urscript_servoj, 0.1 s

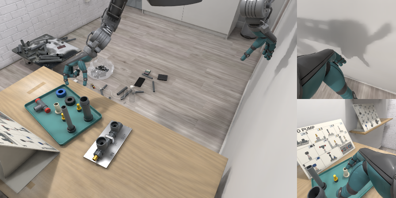R joints -31 13 32 131 -14 -73 107, 330 -582 154, 62 -21 -76, -31 -95 0, 43, tips 15 4 125, 15 81 126, 6 44 74, -10 40 66. L joints 114 16 -119 85 98 -101 145, 557 129 317, -3 -6 -100, -8 -100 6, 96, tips 15 12 123, 21 -106 124, 4 -106 125, -13 -107 122. Torso joints 384. Base. Camera 1078 -514 766, -66 25 -71, 31 95 5
servoj([-0.5375, 0.2214, 0.5606, 2.2794, -0.2512, -1.2737, 1.8723]) # right
rq_move(141) # right
set_thumb([0.015, 0.004, 0.125]) # right
set_index([0.015, 0.081, 0.126]) # right
set_middle([0.006, 0.044, 0.074]) # right
set_ring([-0.010, 0.040, 0.066]) # right
servoj([1.9840, 0.2792, -2.0722, 1.4767, 1.7024, -1.7543, 2.5300]) # left
rq_move(0) # left
set_thumb([0.015, 0.012, 0.123]) # left
set_index([0.021, -0.106, 0.124]) # left
set_middle([0.004, -0.106, 0.125]) # left
set_ring([-0.013, -0.107, 0.122]) # left
set_torso([0.384])
set_base([0.000, 0.000, 0.0000])

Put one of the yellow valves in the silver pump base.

servoj([-0.4925, 0.2171, 0.4420, 2.1962, -0.4287, -1.3646, 2.0624]) # right
rq_move(169) # right
set_thumb([0.015, 0.012, 0.124]) # right
set_index([0.015, 0.069, 0.125]) # right
set_ring([-0.010, 0.040, 0.067]) # right
servoj([1.9828, 0.2795, -2.0726, 1.4765, 1.7018, -1.7528, 2.5301]) # left
set_torso([0.385])
set_base([0.000, 0.000, -0.0002])
